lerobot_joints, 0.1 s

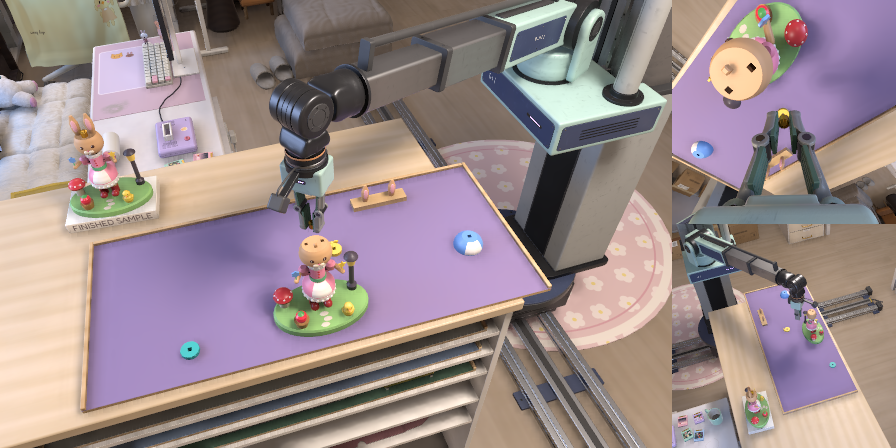R joints -29 100 176 176 0 -100 -22, 752 381 1001, 0 0 -100, 77 -64 0, 12. Torso joints 591. Base. Camera 879 1042 1669, -17 -68 -71, -96 29 -4
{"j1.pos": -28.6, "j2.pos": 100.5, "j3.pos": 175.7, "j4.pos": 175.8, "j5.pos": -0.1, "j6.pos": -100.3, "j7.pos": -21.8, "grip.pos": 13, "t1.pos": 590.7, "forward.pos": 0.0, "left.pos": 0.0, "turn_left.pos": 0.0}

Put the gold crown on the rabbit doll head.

{"j1.pos": -30.6, "j2.pos": 104.1, "j3.pos": 195.0, "j4.pos": 195.0, "j5.pos": 0.2, "j6.pos": -104.3, "j7.pos": -11.3, "grip.pos": 0, "t1.pos": 590.6, "forward.pos": 0.0, "left.pos": 0.0, "turn_left.pos": 0.0}
